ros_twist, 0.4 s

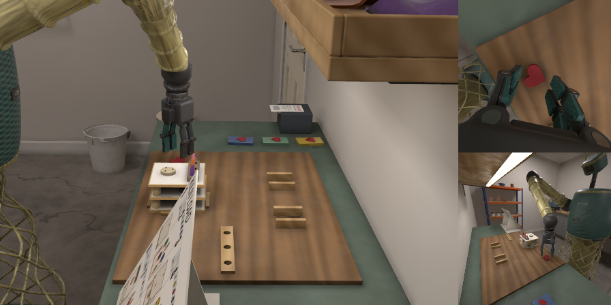R 621 74 64, 0 0 -100, 77 -64 0, 56. Base. Camera 703 -1417 660, 4 92 -38, 100 -4 2

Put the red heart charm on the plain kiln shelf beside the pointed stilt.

twist: {linear: {x: 0.002, y: 0.002, z: -0.022}, angular: {x: 0.00, y: 0.00, z: 0.00}}
gripper: {position: 0.056}
cmd_vel: {linear: {x: 0.000, y: 0.000}, angular: {z: 0.000}}
